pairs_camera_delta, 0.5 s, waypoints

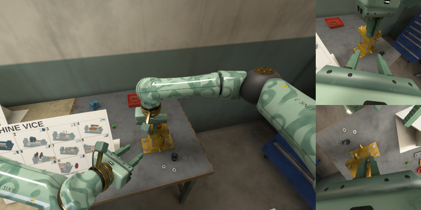R -25 107 552, -1 73 68, -100 5 -6, 12. L -86 167 473, 47 -16 87, 84 37 -39, 48. Base. Head -13 44. Camera 620, 0 -72 -69

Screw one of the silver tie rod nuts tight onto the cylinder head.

R: position x=-1 y=-2 z=+0 rotation rx=+0.1 ry=+0.8 rz=+0.7 grip=+15 | L: position x=+0 y=+0 z=+1 | base forward=+0 left=+0 turn_left=+0.0
